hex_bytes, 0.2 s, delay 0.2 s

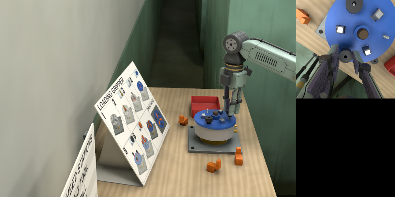R 298 657 1407, 0 100 -1, -57 0 82, 26. Base. Camera 1656, 0 40 92, 100 0 0

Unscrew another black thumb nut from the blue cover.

8008017B2800800800DB8800800800
